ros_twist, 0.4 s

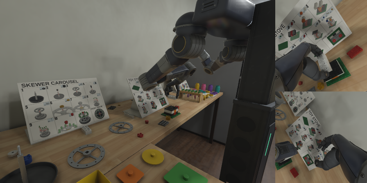R 456 -96 353, 0 0 -100, 68 74 0, 38, tips 15 20 125, 24 73 126, 6 73 126, -10 40 66, -22 39 59. L 377 -47 140, -1 -1 -100, -97 -24 1, 57, tips 15 -10 124, 23 -82 125, 6 -82 125, -10 -43 56, -22 -42 51. Base. Camera -285 678 373, 83 -52 -21, -53 -85 2

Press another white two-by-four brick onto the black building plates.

right_twist: {linear: {x: 0.000, y: 0.000, z: 0.000}, angular: {x: 0.00, y: 0.00, z: 0.00}}
right_gripper: {position: 0.038}
right_thumb: {thumb_x: 0.000, thumb_y: 0.000, thumb_z: 0.000}
right_index: {index_x: 0.000, index_y: 0.000, index_z: 0.000}
right_middle: {middle_x: 0.000, middle_y: 0.000, middle_z: 0.000}
right_ring: {ring_x: 0.000, ring_y: 0.000, ring_z: 0.000}
right_little: {little_x: 0.000, little_y: 0.000, little_z: 0.000}
left_twist: {linear: {x: -0.011, y: -0.038, z: -0.127}, angular: {x: -0.01, y: 0.01, z: 0.01}}
left_gripper: {position: 0.043}
left_thumb: {thumb_x: -0.003, thumb_y: -0.001, thumb_z: 0.000}
left_index: {index_x: 0.000, index_y: 0.000, index_z: 0.000}
left_middle: {middle_x: -0.001, middle_y: -0.002, middle_z: 0.001}
left_ring: {ring_x: 0.000, ring_y: 0.000, ring_z: 0.000}
left_little: {little_x: 0.000, little_y: 0.000, little_z: 0.000}
cmd_vel: {linear: {x: 0.000, y: 0.000}, angular: {z: 0.000}}
